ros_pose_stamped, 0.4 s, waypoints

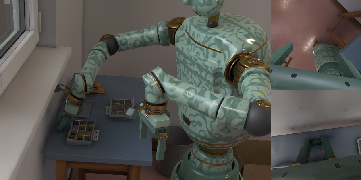R 615 -200 16, 40 -14 -90, -33 -94 0, 27. L 455 280 190, -1 0 -100, 0 -100 0, 110. Base. Camera 963 1216 868, -39 -82 -42, -92 39 7
right_pose: {position: {x: 0.6151, y: -0.2003, z: 0.0161}, orientation: {x: 0.962, y: -0.163, z: 0.215, w: 0.035}}
right_gripper: {position: 0.0274}
left_pose: {position: {x: 0.4551, y: 0.2797, z: 0.1899}, orientation: {x: 1.000, y: -0.001, z: -0.003, w: 0.002}}
left_gripper: {position: 0.1100}
base: {forward: 0.0000, left: 0.0000, turn_left: 0.000}

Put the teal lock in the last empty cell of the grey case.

right_pose: {position: {x: 0.6059, y: -0.1989, z: 0.0377}, orientation: {x: 0.972, y: -0.112, z: 0.204, w: 0.030}}
right_gripper: {position: 0.0000}
left_pose: {position: {x: 0.4550, y: 0.2796, z: 0.1900}, orientation: {x: 1.000, y: -0.001, z: -0.003, w: 0.002}}
base: {forward: 0.0001, left: 0.0000, turn_left: 0.000}
